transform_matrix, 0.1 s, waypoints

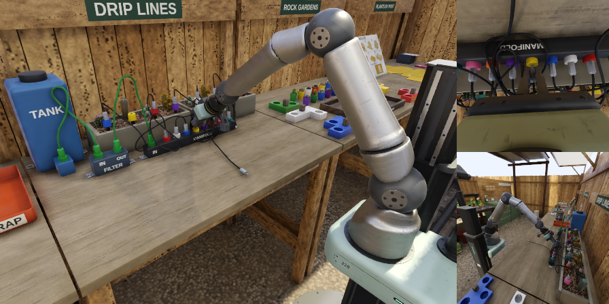R 129 -673 80, 4 -74 -67, 100 5 0, 12. Camera 695 148 495, -58 -66 -48, -75 66 2
matrix: -0.034 0.999 0.038 0.129 0.673 0.051 -0.738 -0.673 -0.739 0.000 -0.674 0.080; gripper: 0.012

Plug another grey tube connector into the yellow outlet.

matrix: -0.039 0.999 0.034 0.129 0.710 0.052 -0.703 -0.672 -0.704 -0.003 -0.711 0.049; gripper: 0.000
